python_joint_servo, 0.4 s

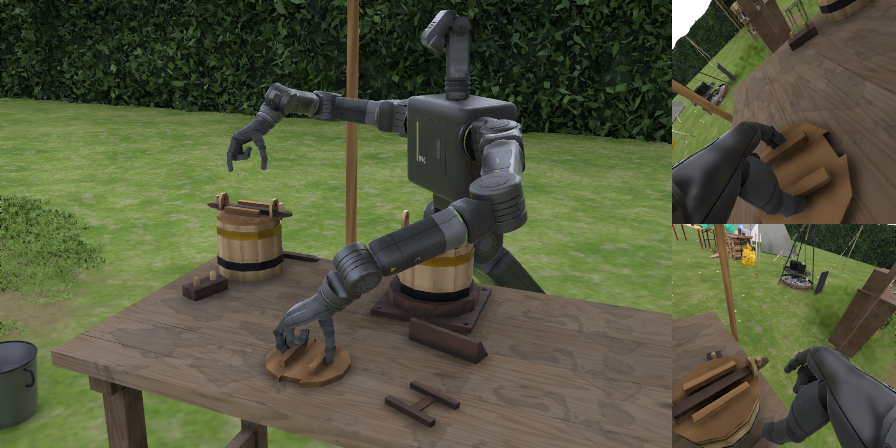R joints 94 65 -80 112 71 -64 75, 519 -235 256, 10 41 -91, 97 -25 -1, 51, tips 15 2 124, 15 92 126, 6 43 74, -10 40 66, -21 39 60. L joints 78 57 -93 60 123 -48 -58, 568 409 28, 0 0 -100, -72 70 0, 73, tips 15 -4 125, 24 -92 126, 7 -93 126, -10 -41 63, -21 -39 57. Torso joints 284. Base. Camera 922 1440 638, -35 -88 -31, -93 37 0
right.servo_j([1.647, 1.131, -1.392, 1.962, 1.236, -1.124, 1.302])
right.gripper.move(0.051)
right.move_thumb(0.015, 0.002, 0.124)
right.move_index(0.015, 0.092, 0.126)
right.move_middle(0.006, 0.043, 0.074)
right.move_ring(-0.010, 0.040, 0.066)
right.move_little(-0.021, 0.039, 0.060)
left.servo_j([1.365, 0.993, -1.621, 1.042, 2.147, -0.842, -1.012])
left.gripper.move(0.073)
left.move_thumb(0.015, -0.004, 0.125)
left.move_index(0.024, -0.092, 0.126)
left.move_middle(0.007, -0.093, 0.126)
left.move_ring(-0.010, -0.041, 0.063)
left.move_little(-0.021, -0.039, 0.057)
torso.move(0.284)
base.move(0.000, 0.000, 0.000)

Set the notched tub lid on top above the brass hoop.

right.servo_j([1.647, 1.132, -1.391, 1.964, 1.236, -1.124, 1.303])
right.gripper.move(0.050)
right.move_thumb(0.016, 0.002, 0.124)
right.move_ring(-0.010, 0.040, 0.065)
right.move_little(-0.021, 0.039, 0.059)
left.servo_j([1.393, 1.010, -1.621, 1.071, 2.126, -0.859, -0.979])
left.gripper.move(0.058)
left.move_thumb(0.015, -0.023, 0.124)
left.move_index(0.023, -0.081, 0.126)
left.move_middle(0.006, -0.082, 0.124)
left.move_ring(-0.010, -0.041, 0.059)
left.move_little(-0.021, -0.040, 0.054)
